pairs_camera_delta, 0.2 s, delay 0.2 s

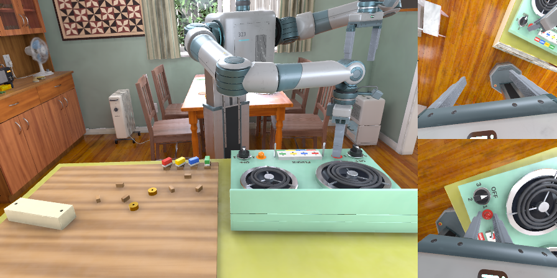R 425 39 913, 6 92 40, -47 38 -80, 33. L 581 -307 1064, 5 91 40, -89 23 -40, 128. Base. Camera 507, -5 -91 -40

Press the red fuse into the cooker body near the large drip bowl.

R: position x=+0 y=-9 z=-4 rotation rx=+0.4 ry=-0.1 rz=+0.2 grip=+15 | L: position x=+2 y=+1 z=-2 rotation rx=+0.2 ry=-0.1 rz=+0.1 | base forward=+1 left=+0 turn_left=+0.0
